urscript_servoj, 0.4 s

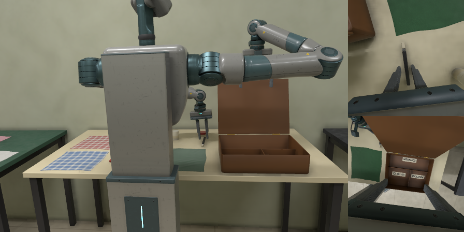R joints 54 88 -19 134 -65 115 -129, 325 -457 377, 0 0 -100, 0 -100 0, 128. L joints 81 -10 -107 65 -91 68 -107, 587 -200 35, 0 -9 -100, 6 99 -9, 35. Torso joints 759. Base. Camera -972 -236 535, 97 13 -23, 13 -99 -4
servoj([0.9397, 1.5317, -0.3337, 2.3405, -1.1407, 2.0106, -2.2512]) # right
rq_move(0) # right
servoj([1.4052, -0.1830, -1.8594, 1.1279, -1.5915, 1.1802, -1.8630]) # left
rq_move(185) # left
set_torso([0.759])
set_base([0.000, 0.000, 0.0000])

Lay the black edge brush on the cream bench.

servoj([1.3765, -0.1937, -1.8743, 1.1016, -1.6066, 1.1600, -1.8706]) # left
set_base([0.000, 0.000, -0.0002])
